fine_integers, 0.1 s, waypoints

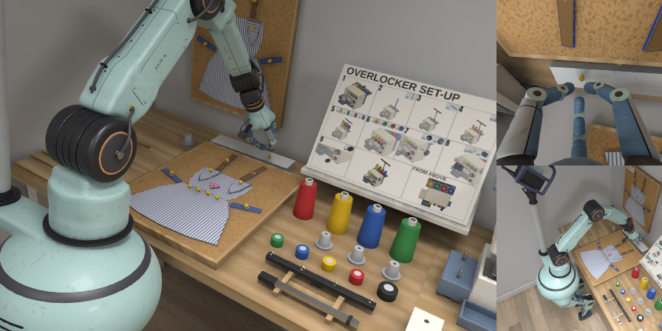R 603 -59 54, 36 -22 -90, 55 84 2, 18, tips 0 -17 146, 15 9 146, -15 9 146. Base. Camera -525 -574 668, 78 40 -49, 50 -86 9
60277,-5851,5356,7811,25963,-1518,1829,0,-1723,14606,1481,857,14644,-1482,855,14628,0,0,0

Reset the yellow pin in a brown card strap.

60309,-5839,5265,8981,25973,-1157,1820,0,-1715,14606,1475,844,14648,-1432,791,14621,-25,-17,1
